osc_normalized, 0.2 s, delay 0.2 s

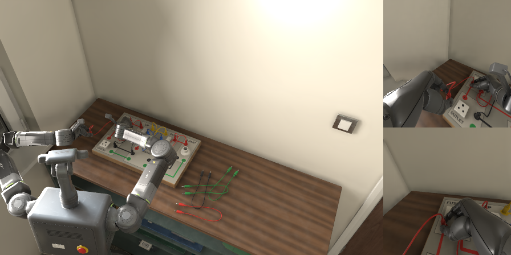R 684 11 896, 26 58 -77, 92 -39 2, 0, tips 18 36 125, 17 56 125, 7 45 63, -10 43 56, -22 42 51. L 531 100 996, 38 -48 -79, -80 -60 -1, 1, tips 15 -36 124, 16 -58 125, 7 -45 62, -10 -43 56, -22 -42 51. Base. Camera -611 -548 2364, 67 7 -74, 13 -99 2

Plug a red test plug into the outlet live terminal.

[0.000, 0.000, 0.000, 0.000, 0.000, 0.000, 0.87, -0.010, -0.075, 0.017, -0.015, 0.074, 0.020, 0.000, 0.002, 0.043, 0.000, 0.004, 0.027, 0.003, -0.012, 0.032, 0.000, 0.002, 0.000, 0.000, 0.000, 0.000, 1.00, 0.000, 0.000, 0.000, 0.000, 0.000, 0.000, 0.000, 0.000, 0.000, 0.000, 0.000, 0.000, 0.000, 0.000, 0.000, 0.000, 0.000, 0.000]
